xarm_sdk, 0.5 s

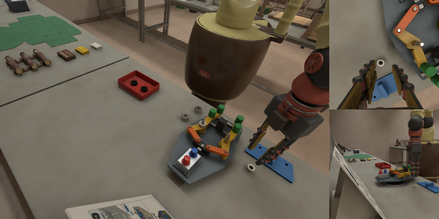R 489 330 97, -1 -1 -100, -53 -85 1, 36. Base. Camera 888 255 504, -60 -39 -70, -61 79 8
arm.set_servo_cartesian([489.3, 330.3, 96.7, 179.5, 0.1, -31.7])
arm.set_gripper_position(231)
base.move(0.0, 0.0, 0.0)

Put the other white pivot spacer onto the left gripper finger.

arm.set_servo_cartesian([489.4, 343.0, 48.6, 179.9, 0.0, -30.7])
base.move(0.1, 0.0, 0.0)
